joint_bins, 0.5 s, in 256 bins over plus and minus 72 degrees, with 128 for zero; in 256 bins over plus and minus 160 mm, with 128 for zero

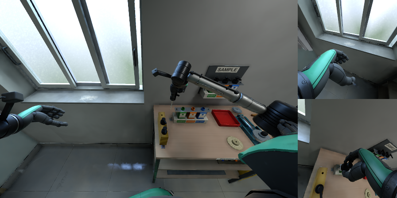R joints 52 59 -47 120 38 -101 80, 477 -283 247, 0 0 -100, 79 -61 0, 23, tips 15 27 124, 24 65 125, 6 66 125, -10 43 56, -22 41 51. L joints 34 89 -42 130 50 -42 95, 467 254 254, 25 -51 -82, -91 -42 -1, 64, tips 15 -7 124, 21 -86 125, 4 -86 126, -12 -87 121, -28 -89 109. Torso joints 335. Base. Camera 102 -25 600, 72 -22 -65, -28 -96 1

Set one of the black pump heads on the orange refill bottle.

114 163 139 128 155 176 89 23 128 128 128 128 128 128 128 128 128 128 128 128 128 128 128 128 128 128 128 128 128 128 170 128 128 128 128 128 128 128 128 128 128 128 128 128 128 128 128 128 128 128
